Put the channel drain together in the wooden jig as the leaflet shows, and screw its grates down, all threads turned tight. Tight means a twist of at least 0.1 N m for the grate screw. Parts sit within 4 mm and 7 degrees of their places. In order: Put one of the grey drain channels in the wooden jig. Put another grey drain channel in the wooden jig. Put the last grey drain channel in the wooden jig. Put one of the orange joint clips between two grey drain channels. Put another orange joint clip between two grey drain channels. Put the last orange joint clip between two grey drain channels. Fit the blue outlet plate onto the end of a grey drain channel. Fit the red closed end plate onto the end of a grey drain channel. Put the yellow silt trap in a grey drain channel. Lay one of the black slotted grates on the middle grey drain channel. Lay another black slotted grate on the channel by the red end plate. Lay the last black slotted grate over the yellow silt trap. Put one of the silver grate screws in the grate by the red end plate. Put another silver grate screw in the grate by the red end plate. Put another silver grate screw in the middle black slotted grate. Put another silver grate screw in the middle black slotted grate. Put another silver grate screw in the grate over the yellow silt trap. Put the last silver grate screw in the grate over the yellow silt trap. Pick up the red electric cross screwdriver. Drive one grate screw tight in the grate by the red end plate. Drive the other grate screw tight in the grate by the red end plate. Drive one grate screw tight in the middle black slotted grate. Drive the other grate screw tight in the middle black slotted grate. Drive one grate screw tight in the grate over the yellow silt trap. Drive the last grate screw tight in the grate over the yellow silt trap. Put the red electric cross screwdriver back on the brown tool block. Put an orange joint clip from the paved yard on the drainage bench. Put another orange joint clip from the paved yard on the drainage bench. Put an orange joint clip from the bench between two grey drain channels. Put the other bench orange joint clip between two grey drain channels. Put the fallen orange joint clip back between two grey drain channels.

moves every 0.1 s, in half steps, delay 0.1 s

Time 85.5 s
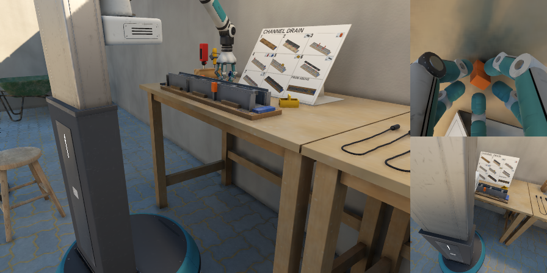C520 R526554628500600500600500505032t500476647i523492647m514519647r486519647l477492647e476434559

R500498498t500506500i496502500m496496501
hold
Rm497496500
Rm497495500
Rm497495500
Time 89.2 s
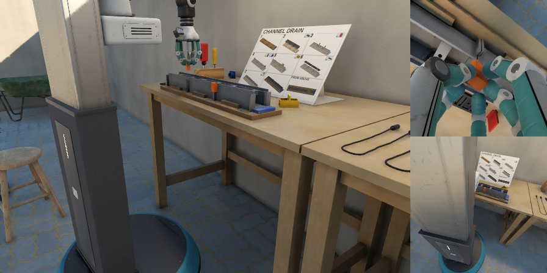C520 R478527564500600501474499597021t500481646i519494647m506512649r486519647l477492647e448378520

R499520496
hold
hold
R499504496503492503500
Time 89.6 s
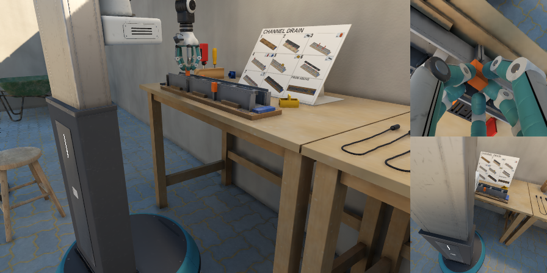C520 R478530564500600501473499596021t500481646i519494647m506512649r486519647l477492647e449379522

R497510497507484504500
R497512495507482504500
R495510495507482504500
R497510495505488503500
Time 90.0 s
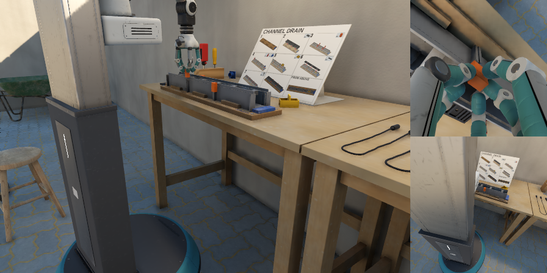C520 R477533564496600505461494592021t500481646i519494647m506512649r486519647l477492647e451380522

R499510496
R500510498
R502510500
R504508499
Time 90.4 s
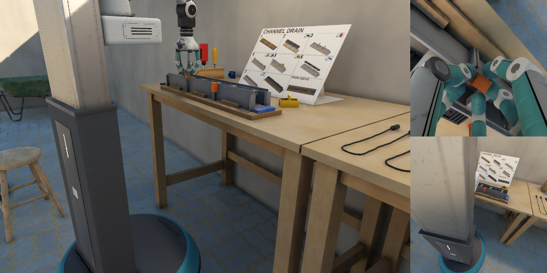C520 R477535564496600506459493591021t500482646i519494647m506512649r486519647l477492647e453381524

R504506501
R504508501
R502510500
R501510498
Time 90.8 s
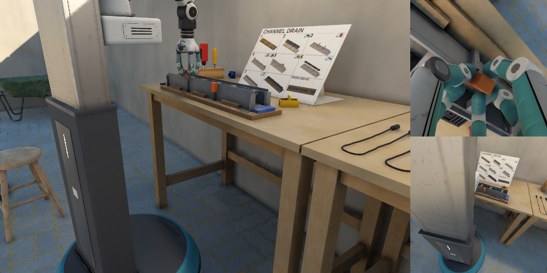C520 R477537564496600506459493591021t500482646i520494647m506512649r486519647l477492647e454382526

R501510498
R501510498
R500510498
R500506498
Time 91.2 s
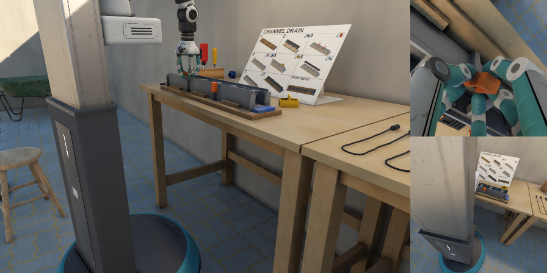C520 R477539564496600506460493591021t500482646i520494647m506512649r486519647l477492647e456383527

R501504498t500500501
Ri499500499
Ri498500498
Rt500503499r501500500
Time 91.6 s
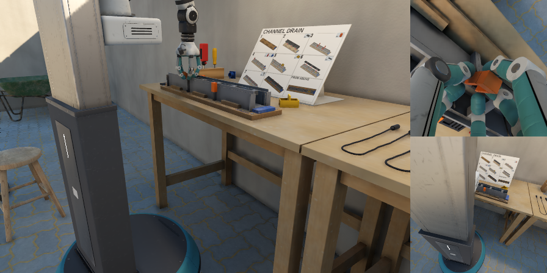C520 R477540564496600506460493591022t500479648i520494647m506511648r485519647l477492647e456384528

Rt500506497i498500498
Rt500496499i495501499m503505501
Rt500493498i494501500
Rt500493498
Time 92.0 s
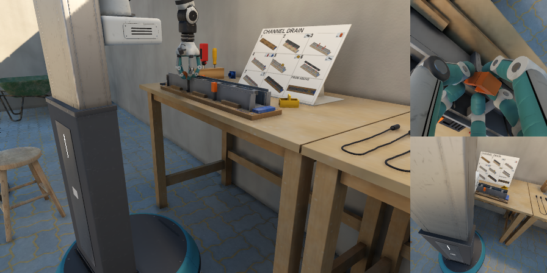C520 R477540564496600506460493591026t500477647i517494646m508513649r485519647l477492647e456384528

Rt500494500i498501501m504504500
Rt500498502i502500501m504504500
Rt500500502m503504500
Rt500502501
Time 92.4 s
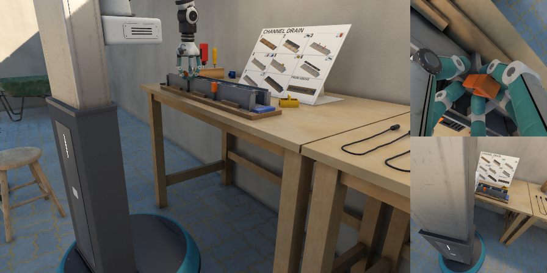C520 R478540564496600506460493591033t500472648i516494647m511518649r485519647l477492647e456384528

hold
hold
hold
hold
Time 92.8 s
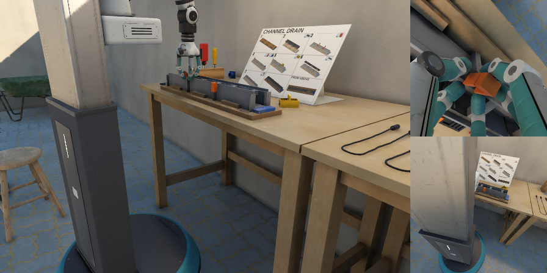C520 R477540564496600506460493591033t500473648i517494647m512519649r485519647l477492647e456384528

hold
R497500497
hold
hold
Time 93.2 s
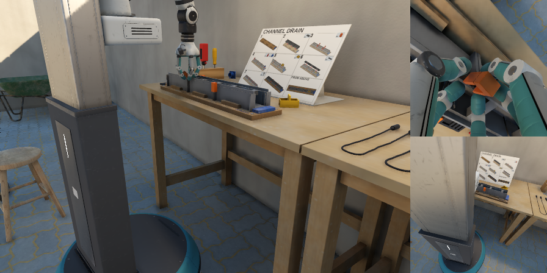C520 R477540564496600506459493591033t500473648i517494647m512519649r485519647l477492647e456384528

hold
R499494496
R499490494
R499482494
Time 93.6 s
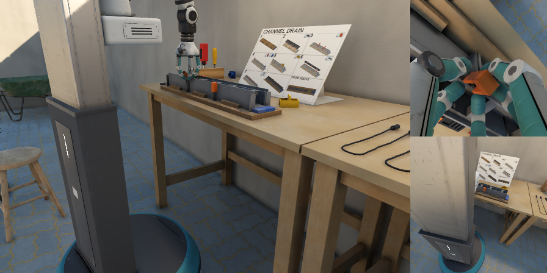C520 R477539564496600506460493591033t500473648i517494647m512519649r485520647l477492647e455383527

R499474496
R500466498498500499500
R500458498495500497500t500501500m501500499
R500452498493500496500t500502499m502501499
